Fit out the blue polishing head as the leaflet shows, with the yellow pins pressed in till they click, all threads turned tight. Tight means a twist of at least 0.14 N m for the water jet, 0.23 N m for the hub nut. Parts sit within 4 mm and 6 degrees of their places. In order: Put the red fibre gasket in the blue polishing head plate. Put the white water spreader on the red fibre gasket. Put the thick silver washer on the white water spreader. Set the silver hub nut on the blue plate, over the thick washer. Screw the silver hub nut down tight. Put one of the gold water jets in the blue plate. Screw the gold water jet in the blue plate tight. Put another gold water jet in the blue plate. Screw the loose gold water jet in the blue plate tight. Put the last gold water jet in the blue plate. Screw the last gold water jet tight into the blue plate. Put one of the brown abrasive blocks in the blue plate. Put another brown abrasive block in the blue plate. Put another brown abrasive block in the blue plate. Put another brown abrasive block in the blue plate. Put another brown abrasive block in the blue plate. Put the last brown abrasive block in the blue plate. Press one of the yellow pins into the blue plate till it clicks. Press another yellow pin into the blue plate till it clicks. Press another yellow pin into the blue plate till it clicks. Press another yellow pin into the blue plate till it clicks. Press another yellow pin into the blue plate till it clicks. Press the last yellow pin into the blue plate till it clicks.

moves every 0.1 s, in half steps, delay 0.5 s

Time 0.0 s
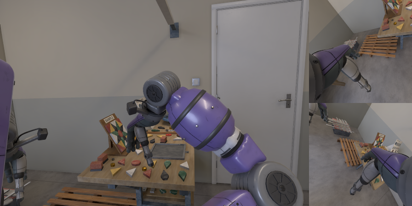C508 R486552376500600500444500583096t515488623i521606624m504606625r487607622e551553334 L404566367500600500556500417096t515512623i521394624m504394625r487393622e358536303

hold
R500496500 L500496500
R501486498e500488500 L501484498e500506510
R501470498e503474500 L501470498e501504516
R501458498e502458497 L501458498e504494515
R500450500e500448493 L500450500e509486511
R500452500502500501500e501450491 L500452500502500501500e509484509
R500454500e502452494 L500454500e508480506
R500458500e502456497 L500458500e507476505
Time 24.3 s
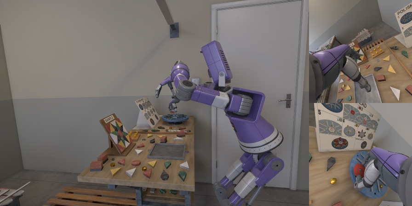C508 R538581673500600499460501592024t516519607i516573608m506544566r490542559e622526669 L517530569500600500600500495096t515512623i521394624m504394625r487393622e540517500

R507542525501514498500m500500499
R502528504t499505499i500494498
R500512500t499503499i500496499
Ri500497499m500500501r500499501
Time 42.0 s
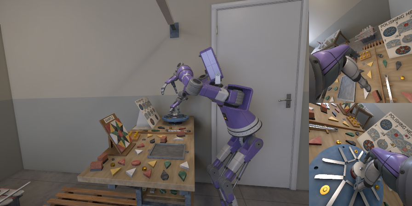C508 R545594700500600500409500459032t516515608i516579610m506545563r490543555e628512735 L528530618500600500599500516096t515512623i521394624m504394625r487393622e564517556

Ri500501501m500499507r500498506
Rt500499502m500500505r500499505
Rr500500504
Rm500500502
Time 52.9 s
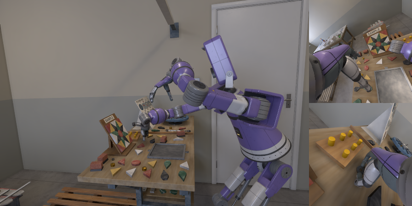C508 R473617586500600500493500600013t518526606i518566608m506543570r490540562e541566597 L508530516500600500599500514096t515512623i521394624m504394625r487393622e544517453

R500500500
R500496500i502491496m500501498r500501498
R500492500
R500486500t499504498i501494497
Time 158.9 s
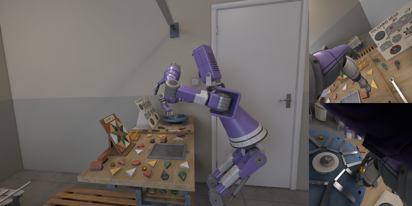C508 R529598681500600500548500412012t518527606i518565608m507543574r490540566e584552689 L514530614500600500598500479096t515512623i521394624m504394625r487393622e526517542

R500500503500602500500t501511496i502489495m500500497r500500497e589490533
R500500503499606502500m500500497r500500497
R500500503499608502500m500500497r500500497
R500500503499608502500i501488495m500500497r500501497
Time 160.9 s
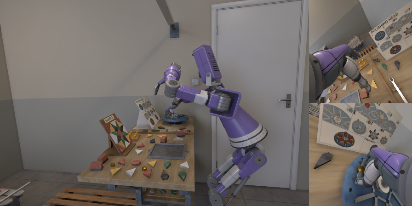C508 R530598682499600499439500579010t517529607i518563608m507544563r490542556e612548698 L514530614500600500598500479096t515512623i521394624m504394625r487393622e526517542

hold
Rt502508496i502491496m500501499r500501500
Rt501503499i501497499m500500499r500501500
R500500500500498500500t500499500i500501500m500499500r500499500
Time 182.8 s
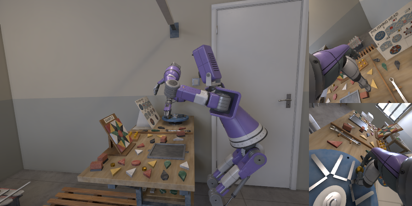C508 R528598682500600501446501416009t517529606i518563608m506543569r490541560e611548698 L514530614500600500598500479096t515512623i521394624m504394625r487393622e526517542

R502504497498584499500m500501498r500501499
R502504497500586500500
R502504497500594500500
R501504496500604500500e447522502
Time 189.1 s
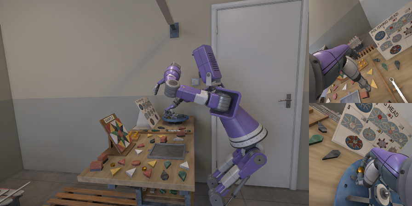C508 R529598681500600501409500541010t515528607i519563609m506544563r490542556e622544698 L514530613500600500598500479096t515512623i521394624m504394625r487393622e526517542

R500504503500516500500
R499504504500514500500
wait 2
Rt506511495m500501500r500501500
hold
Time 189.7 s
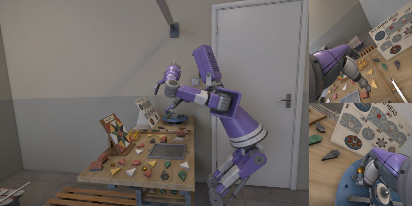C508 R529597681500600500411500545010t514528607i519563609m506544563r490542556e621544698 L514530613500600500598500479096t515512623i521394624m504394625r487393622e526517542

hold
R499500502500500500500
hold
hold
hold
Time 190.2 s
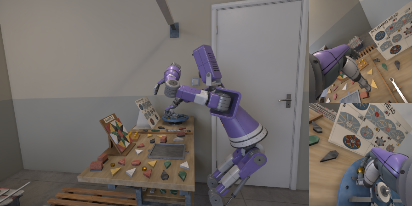C508 R529597681500600500412500547010t514528607i519563609m506545563r490543556e621545698 L514530613500600500598500479096t515512623i521394624m504394625r487393622e526517542

R500500500500500500500
hold
Rt507511494
hold
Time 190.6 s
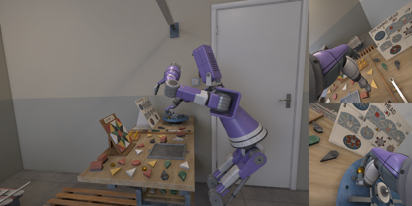C508 R529597681500600500411500546010t514528607i519563609m506545563r490543556e621544698 L514530614500600500598500479096t515512623i521394624m504394625r487393622e526517542

Rt505508496i501491495
R499502502500504500500t501502499i500497499
R500504503t499499500i500501500
R500504503500504500500t499498500
Rt499497500i500502500
Rt500497500i500503500
Rt500493501i499508499m500499502r500499502
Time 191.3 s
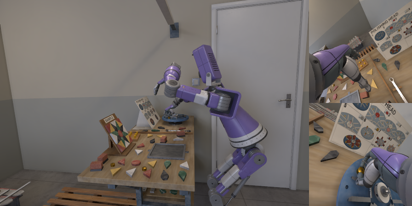C508 R529597681500600500411500546010t515528607i519563609m506545563r490543556e621544698 L514530614500600500598500479096t515512623i521394624m504394625r487393622e526517542

Rt501495499m500499506r500499505
Rt502498499i499504499m500498507r500497506
Rt502501499m500500506r500498506
Rt501502500m500500505r500499505
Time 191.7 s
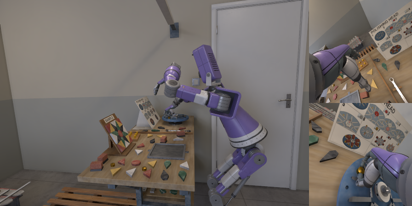C508 R529598682500600500412500548015t514525607i519565609m506545563r490543556e621545698 L514530614500600500598500479096t515512623i521394624m504394625r487393622e526517542

hold
Ri499499500m500500502
hold
R500494500m500500501
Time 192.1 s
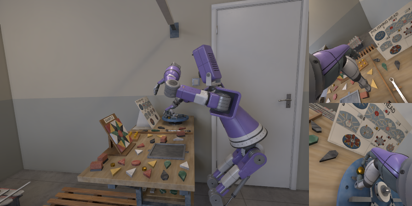C508 R529598682500600500412500548021t516521607i517572608m506543570r490540563e621545698 L514530614500600500598500479096t515512623i521394624m504394625r487393622e526517542

R500476500
R500454500t501500500
R500440500
R500436500
R500450500
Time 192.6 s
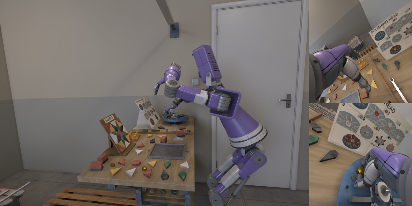C508 R529598682500600500412500548019t516523607i517571608m506543574r490540566e621545698 L514530614500600500598500479096t515512623i521394624m504394625r487393622e526517542

R500466500
R500482500
hold
hold
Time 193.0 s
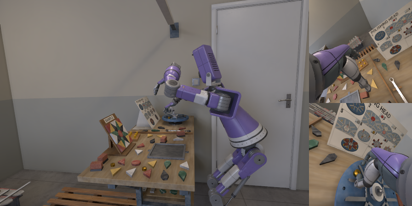C508 R529588682500600500412500548019t517523607i517571608m506543574r490540566e621543698 L514530614500600500598500479096t515512623i521394624m504394625r487393622e526517542

hold
B500501500
B500504501
B500509503
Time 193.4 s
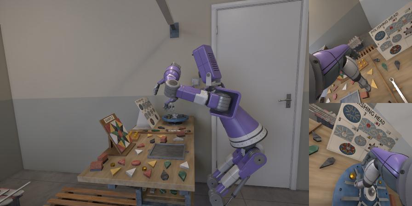C508 R529582682500600500412500548019t517523607i517571608m506543574r490540566e621542698 L514530614500600500598500479096t515512623i521394624m504394625r487393622e526517542

B500514505
B500519507
B500523508
B499526510
B499529511
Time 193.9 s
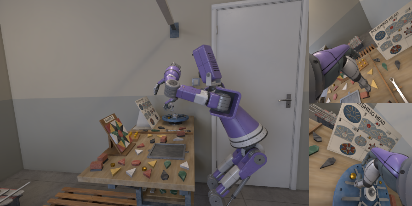C508 R528582680500600500412500548019t517523607i517571608m506543574r490540566e620542697 L513530612500600500598500479096t515512623i521394624m504394625r487393622e525517540

B499532512
B500534512
B499537513
B499538513
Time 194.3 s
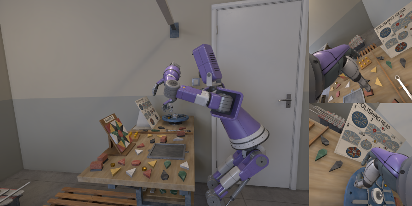C508 R524582669500600500411500546019t517523607i517571608m506543574r490540566e615542688 L511530600500600500598500482096t515512623i521394624m504394625r487393622e524517529

B499539514
B499539514
B499539514
B499538514
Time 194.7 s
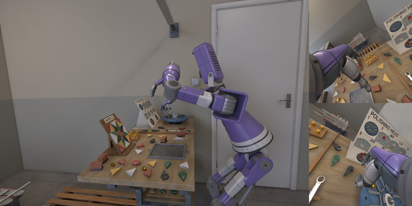C508 R518582651500600500409500542019t517523607i517571608m506543574r490540566e608542673 L507530582500600500599500485096t515512623i521394624m504394625r487393622e523517512

B500537514
B500534513
B499532512
B499530510
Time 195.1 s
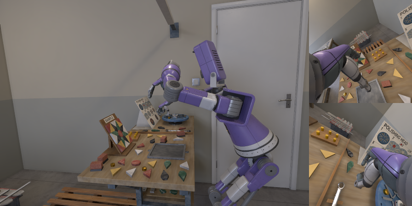C508 R512582630500600500408500539019t517523607i517571608m506543574r490540566e601542656 L504530561500600500599500489096t515512623i521394624m504394625r487393622e523517491

B500526509
B500522508
B500518507
B500514505
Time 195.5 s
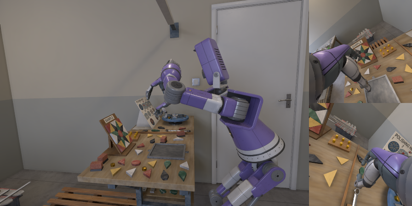C508 R506582611500600500406500535019t517523607i517571608m506543574r490540566e595542641 L501530542500600500600500493096t515512623i521394624m504394625r487393622e523517473

B500510503
B499505502
B500503501
B501504502
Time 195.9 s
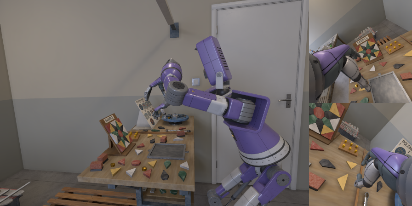C508 R504582599500600500406500533019t517523607i517571608m506543574r490540566e591542630 L500530529500600500600500495096t515512623i521394624m504394625r487393622e523517461

B502509503
B502514505
B503519507
B504523509
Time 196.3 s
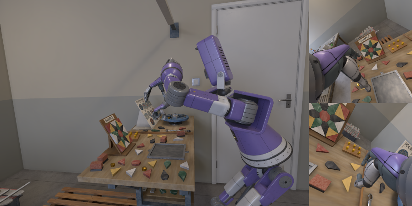C508 R503582595500600500405500532019t517523607i517571608m506543574r490540566e590542627 L500530525500600500600500496096t515512623i521394624m504394625r487393622e524517457

B504526510
R498500499 B505529511
B505533512
B506536513
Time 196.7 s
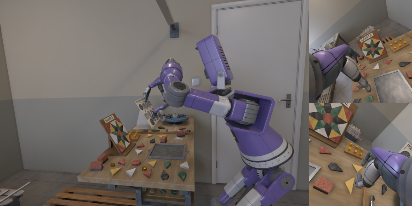C508 R501582588500600500405500531019t517523607i517571608m506543574r490540566e588542622 L498530519500600500600500497096t515512623i521394624m504394625r487393622e523517451

B506537513
B506538514
B506539515
B506539515
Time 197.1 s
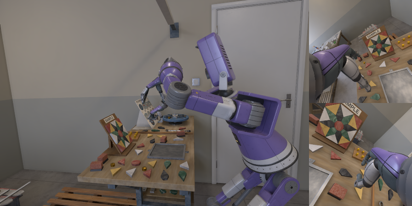C508 R495582573500600500404500528019t517523607i517571608m506543574r490540566e581542608 L496530503500600500600500501096t515512623i521394624m504394625r487393622e522517436

B506538514
B506538514
B505536513
B505534513
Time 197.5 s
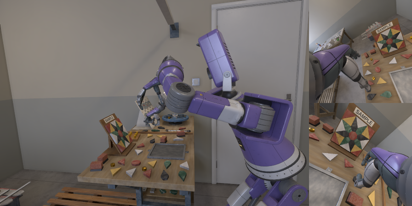C508 R490582551500600500403500524019t517523607i517571608m506543574r490540566e574542591 L492530482500600500600500505096t515512623i521394624m504394625r487393622e522517416

B505531512
B505528511
B504524509
B503521508
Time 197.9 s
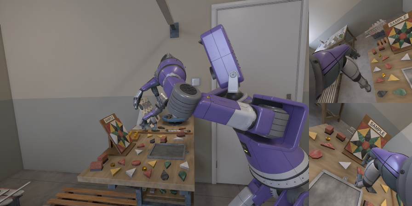C508 R485582530500600500402500520019t517523607i517571608m506543574r490540566e567542573 L490530461500600500600500509096t515512623i521394624m504394625r487393622e523517396

B503517506
B502512504
B501507503
hold
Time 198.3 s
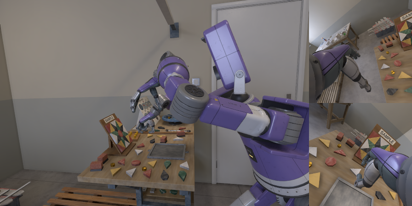C508 R481582514500600500401500517019t517523607i517571608m506543574r490540566e563542560 L489530444500600500599500512096t515512623i521394624m504394625r487393622e524517381

hold
hold
hold
hold
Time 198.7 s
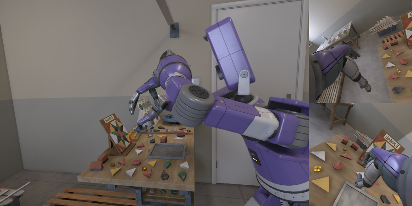C508 R480582506500600500401500515019t517523607i517571608m506543574r490540566e561542553 L489530437500600500599500513096t515512623i521394624m504394625r487393622e525517374

hold
hold
R477508491t500498500i500502500
R452518481
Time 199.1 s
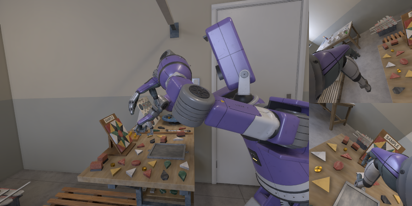C508 R480582506500600500401500515019t517523607i517571608m506543574r490540566e561542553 L489530437500600500599500514096t515512623i521394624m504394625r487393622e525517374

R426528470500502500500
R407534462
R400536459500502500500
R396538456500502500500
R395538455e417526427
R396538456500502503500e424520424
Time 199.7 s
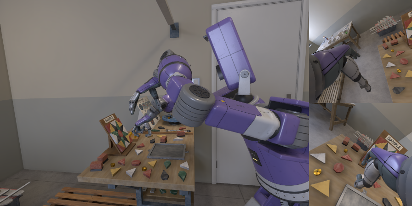C508 R474584504500600500401500515022t517521607i517572608m506543574r490540566e552547549 L489530437500600500599500514096t515512623i521394624m504394625r487393622e525517374

R412544465e441520431
R434554473500502503500e457522443
R463548486500502503500
R486542495
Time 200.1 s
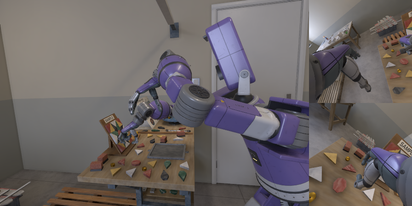C508 R453592495501600500401501517022t517521607i517573608m506543574r490540566e534554535 L489530437500600500599500514096t515512623i521394624m504394625r487393622e525517374

R497524500
hold
hold
hold
